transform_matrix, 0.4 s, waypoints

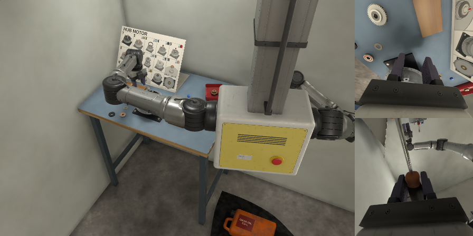R 454 -27 1008, -2 100 0, -100 -2 0, 31. L 494 593 899, 0 0 -100, 66 -75 0, 40. Base. Camera -793 140 1922, 71 14 -69, 15 -99 -4
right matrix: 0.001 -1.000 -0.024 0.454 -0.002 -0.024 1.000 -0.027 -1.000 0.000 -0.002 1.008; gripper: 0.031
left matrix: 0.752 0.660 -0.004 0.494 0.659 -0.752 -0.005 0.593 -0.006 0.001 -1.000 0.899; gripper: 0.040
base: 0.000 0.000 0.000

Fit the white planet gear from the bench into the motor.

right matrix: 0.001 -1.000 -0.025 0.453 -0.001 -0.025 1.000 -0.027 -1.000 -0.001 -0.001 1.008; gripper: 0.025
left matrix: 0.588 0.809 0.002 0.477 0.809 -0.588 -0.003 0.694 -0.001 0.004 -1.000 0.863
